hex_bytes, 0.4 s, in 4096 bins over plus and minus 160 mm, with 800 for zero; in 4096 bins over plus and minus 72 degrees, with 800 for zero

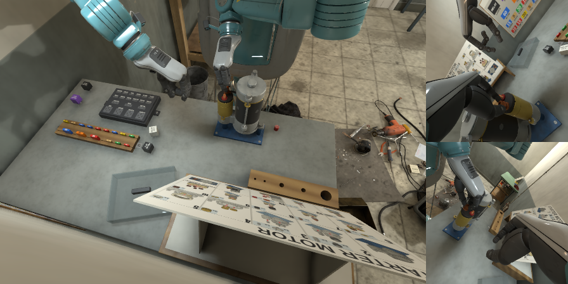R -108 406 395, 0 100 0, 93 0 -36, 10, tips 15 29 124, 16 64 125, 6 44 74. L 26 464 485, 15 97 -20, 28 16 95, 1, tips 14 -36 124, 16 -59 125, 7 -44 69. Base. Camera 668, -3 85 52, 100 4 0

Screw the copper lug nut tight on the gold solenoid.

800800800800800800E518008008008008008008008008007FD8098137F5812CDAFFF7FF7CC7E980282F7EC8017FE7D0800800800
